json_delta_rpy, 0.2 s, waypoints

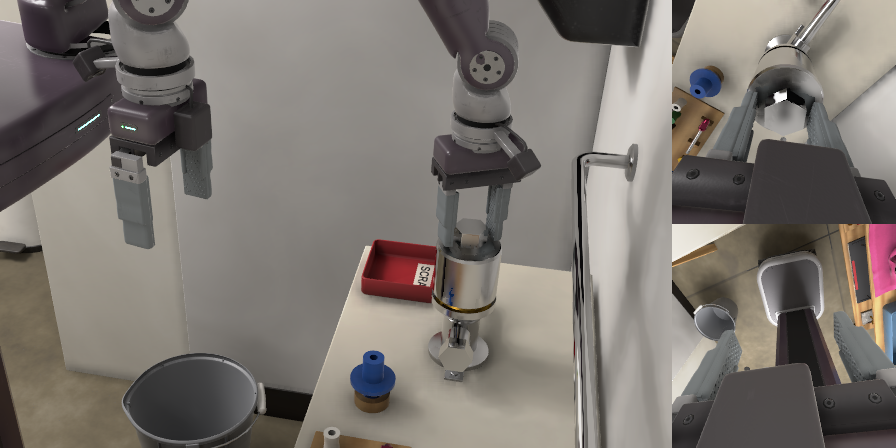R 287 13 318, 0 0 -100, 0 -100 0, 94. L 522 298 192, 0 0 -100, 79 61 0, 52. Camera 731 -605 758, -34 78 -52, 92 40 1

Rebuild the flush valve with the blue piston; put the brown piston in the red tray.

{"right": {"position": {"x": -0.3, "y": -0.1, "z": 0.1}, "rotation": {"roll": 0.1, "pitch": -0.1, "yaw": 0.0}}, "left": {"position": {"x": 0.1, "y": 0.5, "z": -0.2}, "rotation": {"roll": 0.2, "pitch": -0.4, "yaw": -23.0}}}
